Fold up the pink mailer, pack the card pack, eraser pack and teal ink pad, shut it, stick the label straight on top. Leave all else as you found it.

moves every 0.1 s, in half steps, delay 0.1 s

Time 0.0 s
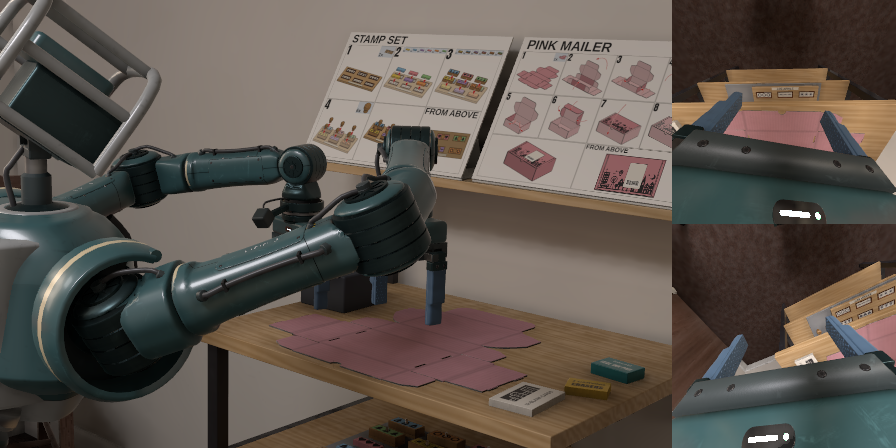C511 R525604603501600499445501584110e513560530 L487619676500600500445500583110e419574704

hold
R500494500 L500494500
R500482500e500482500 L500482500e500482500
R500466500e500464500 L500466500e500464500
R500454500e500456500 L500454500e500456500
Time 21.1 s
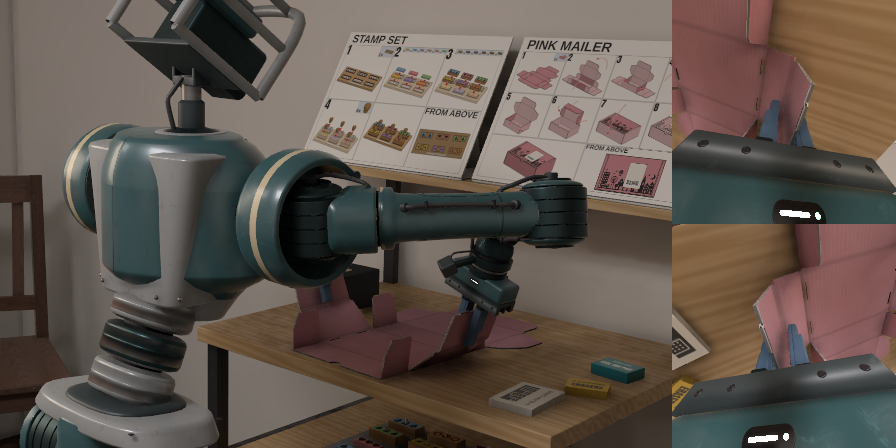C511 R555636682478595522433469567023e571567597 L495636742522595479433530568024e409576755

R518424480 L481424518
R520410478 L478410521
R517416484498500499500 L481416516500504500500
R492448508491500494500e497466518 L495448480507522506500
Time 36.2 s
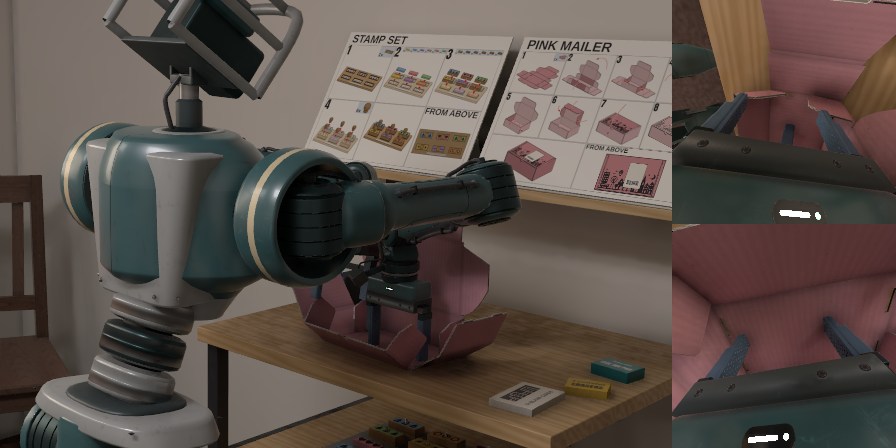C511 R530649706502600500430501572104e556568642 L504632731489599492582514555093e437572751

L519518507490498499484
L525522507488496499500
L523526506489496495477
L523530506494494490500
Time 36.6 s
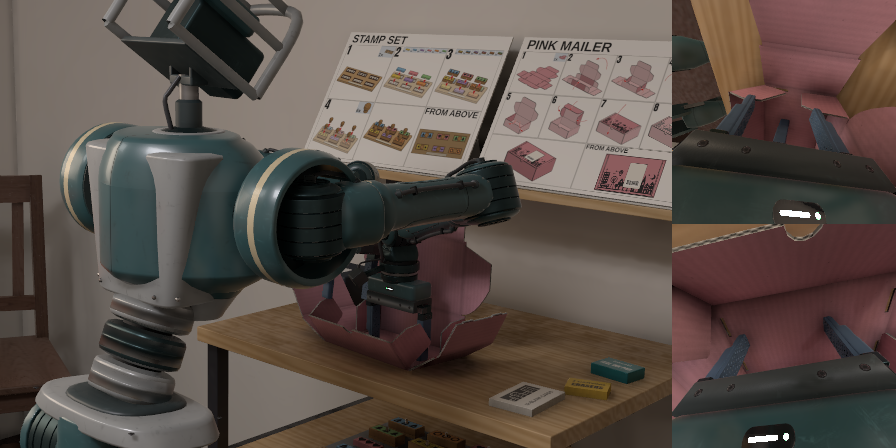C511 R530649706502600500430501572104e556568642 L508632732492599486581515556068e439574751

L522534504498490483477
L522536504507486473500
R500534494 L518536503512482470481
R503494497494500498500 L508534500508486479500
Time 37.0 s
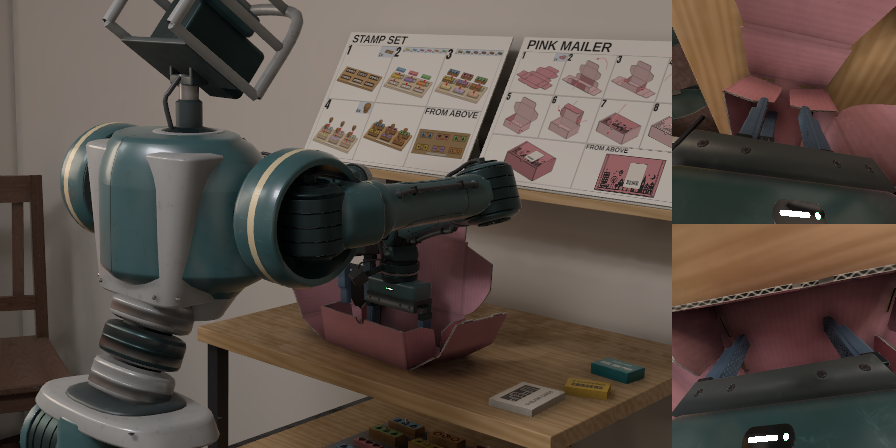C511 R530649706502600500430501572104e556568642 L512634732511599491577497564033e433576752

R508448500496504499500e502462494
R513402506498508499500e504442486
R516388500500508500460e505438481 L496522501
R533410478503504503460
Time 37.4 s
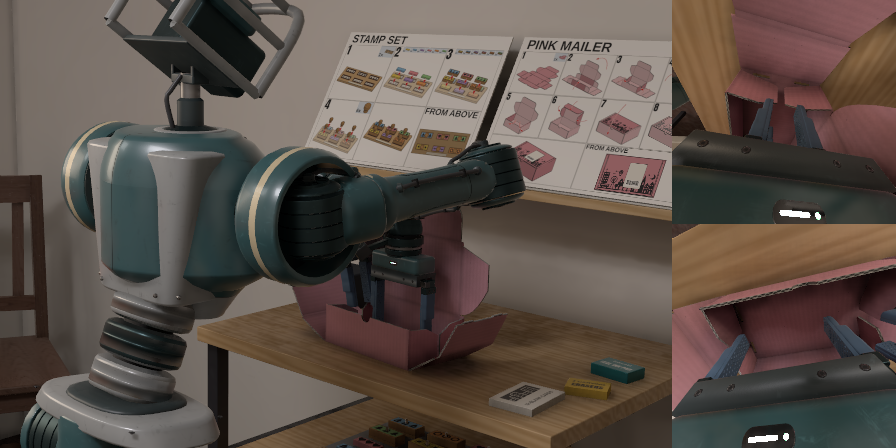C511 R532632706501600499434502575099e557558639 L513635732516598492575493566030e431576753

R553430456509502504460
R566450439511502505460
R568464429511500505464
R571468426511500505500
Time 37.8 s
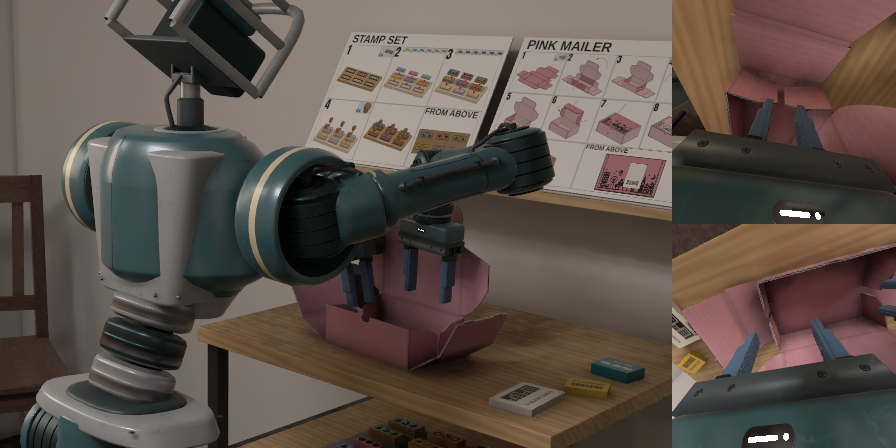C511 R545620693498600507435493576063e566554618 L513635732516598492575493566030e431576753

R574472424514500504500e522500386
R574482424512500503500e513506388
R572496424511500505500e506518392
R569514427512498503500e499526394
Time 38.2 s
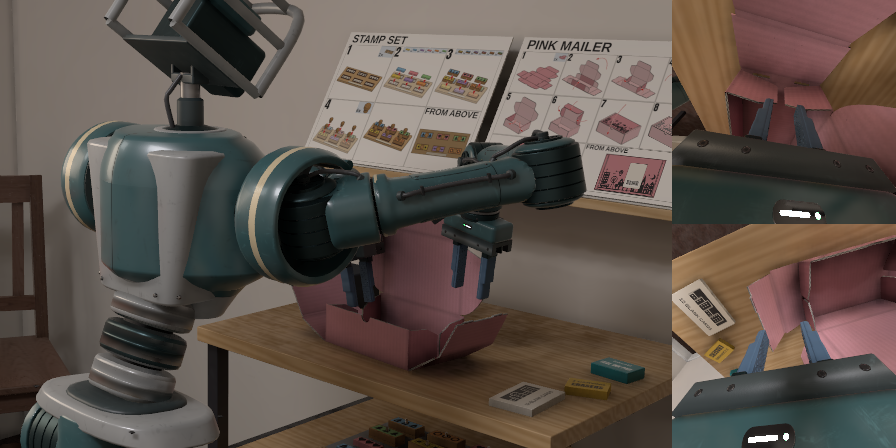C511 R560615676494598517435484574045e570555593 L513635732516598492575493566030e431576753

R560538435510498503500e495534410
R532572465508500502500e497534456
R507592496506500500500
R498564508502500499500
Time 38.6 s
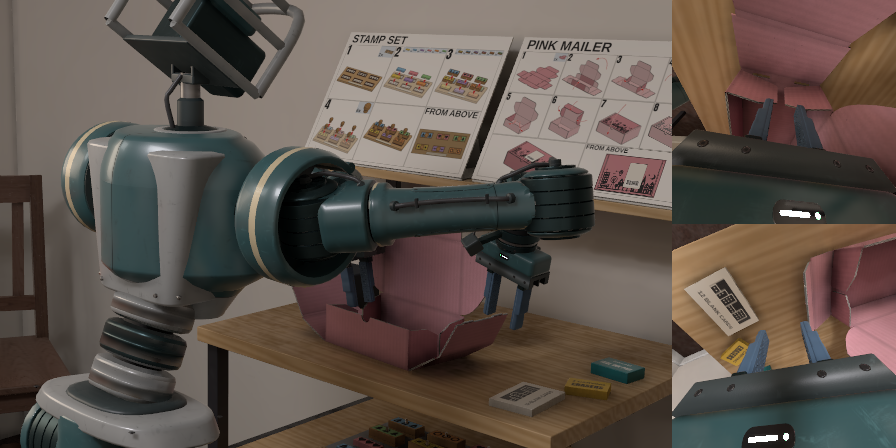C511 R568629668493597524435478572045e569562581 L513635732516598492575493566030e431576753

hold
hold
hold
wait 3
R474494537515498500500 L496526501
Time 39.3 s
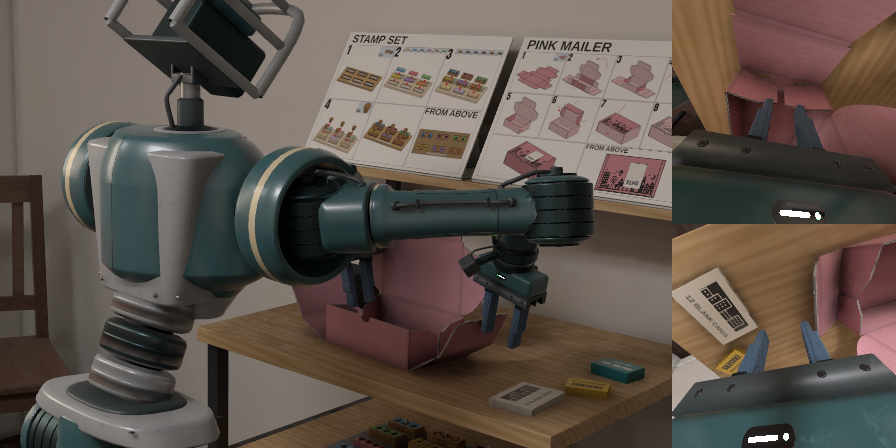C511 R568631668493597524435478572045e569563582 L513635732516598492575493566030e431576753

R446486571529496499505
R450482574535496501500
R468480560535494501500 L496526501
R476490554535494499500
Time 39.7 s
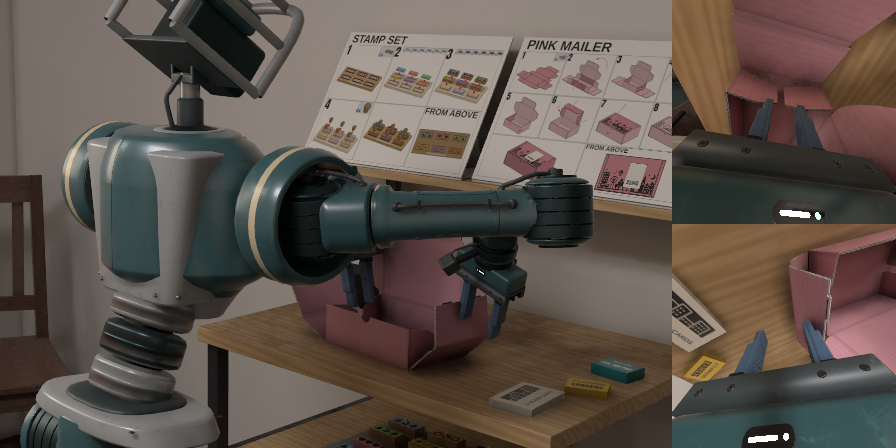C511 R559628680493590543433464565050e570565584 L513635732516598492575493566030e431576753

R478502552532494496500
R479514548524496494500e503510519
R482522545517498490500
R481522542511500488497
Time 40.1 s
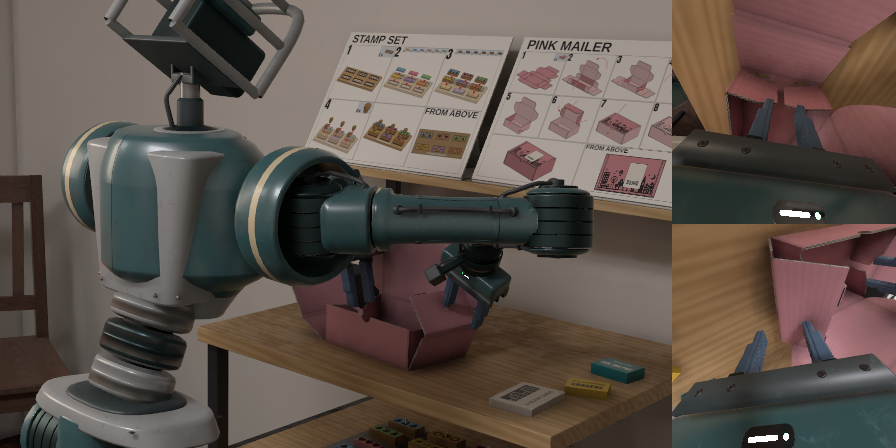C511 R553628691493579561429454553051e571568587 L513635732516598492575493566030e431576753

R479522540506502487500
R480520536500506484494
R484518531495510478488
R493522519490514475500
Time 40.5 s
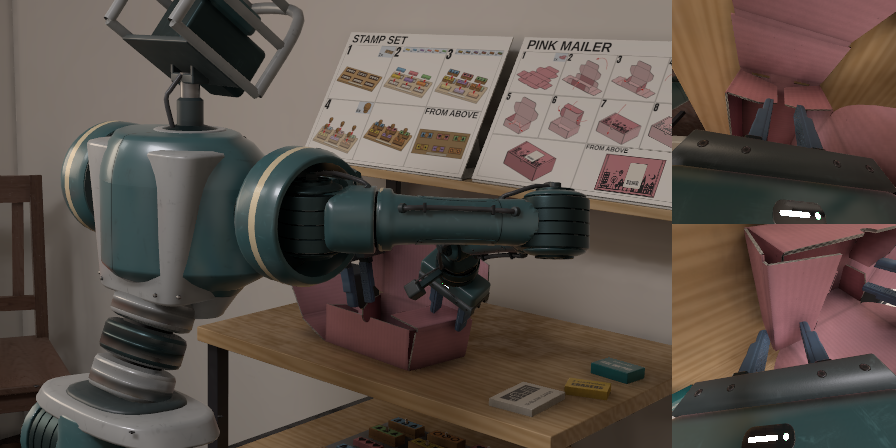C511 R549632699504577564425460553038e571571598 L513635732516598492575493566030e431576753

R502528509487516472496
R508536500486518474500
R509542498485518477495
R509540496487518480497
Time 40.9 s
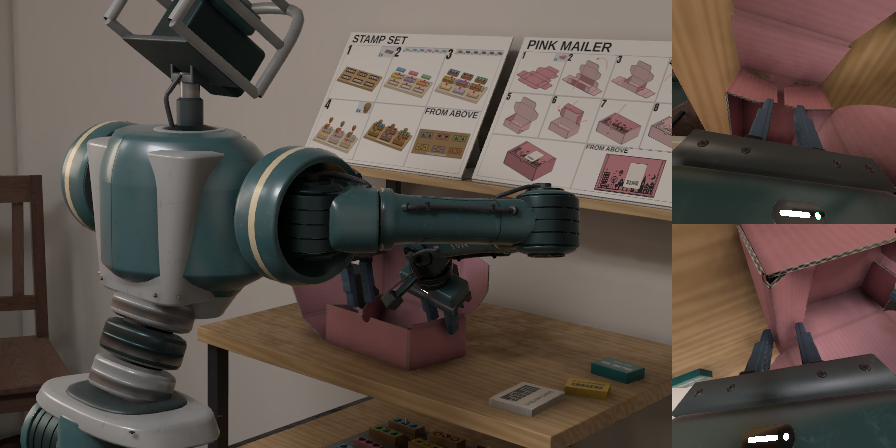C511 R549637700527579555426480564029e570573609 L513635732516598492575493566030e431576753

R507536496486516484492
R509528490483516485500
R512520487483516487482
R509514490487510493500
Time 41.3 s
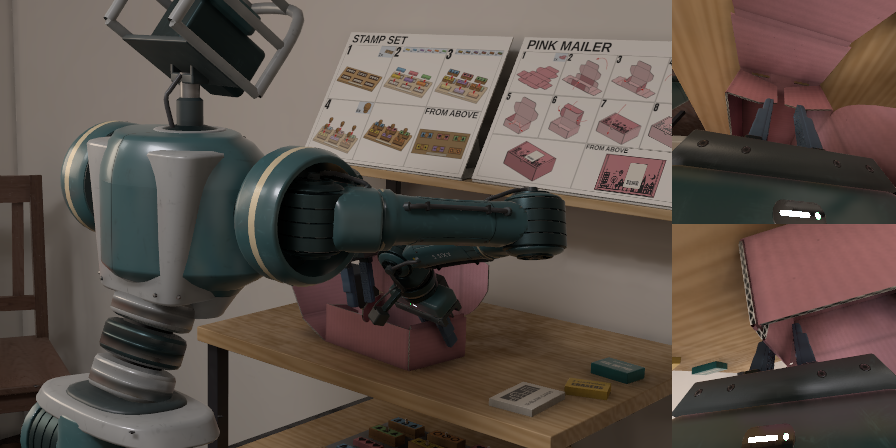C511 R550642699543579544433496574018e568575619 L513635732517598492575493566030e432576753

R505508495492504498500
R505504495496502501497
hold
R505502497498500501497
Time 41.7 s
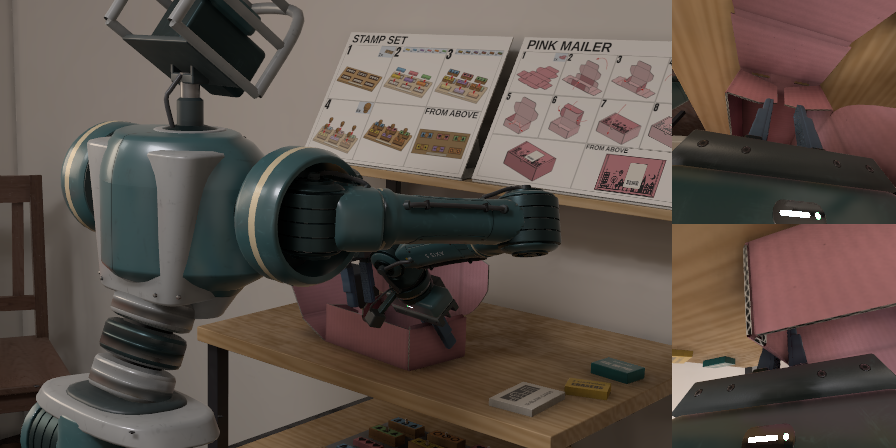C511 R550642698546579540435499576011e567575620 L513635732516598492575493566030e431576753

hold
hold
hold
R505516497
